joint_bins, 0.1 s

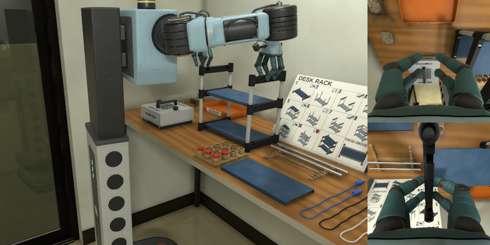R joints 99 32 -92 91 99 -91 -41, 499 -101 1072, 0 3 -100, -17 98 3, 10, tips 19 -13 130, 19 13 130, -19 13 130, -19 -13 130. L joints 97 73 -91 103 -86 95 -51, 458 361 1058, 0 0 -100, 16 -99 1, 25, tips 19 21 131, 19 -21 131, -19 -21 131, -19 21 131. Torso joints 747. Base. Camera -323 -1116 1297, 40 86 -31, 91 -42 1

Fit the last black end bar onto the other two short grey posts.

127 128 128 128 127 129 128 0 128 128 128 128 128 128 128 128 128 128 128 128 128 128 128 128 128 128 128 57 128 128 128 128 128 128 128 128 128 128 128 128 128 128 128 128
